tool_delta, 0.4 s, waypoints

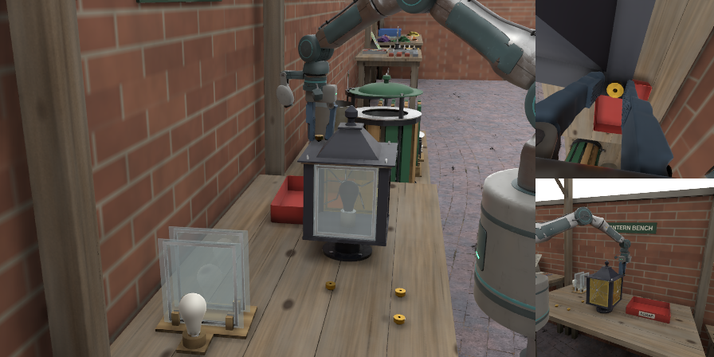R 130 378 1668, -1 100 0, -96 -1 28, 32. Base. Camera 684, 0 29 96, 100 1 0

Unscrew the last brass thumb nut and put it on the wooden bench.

R488493500500499612500 B500500500
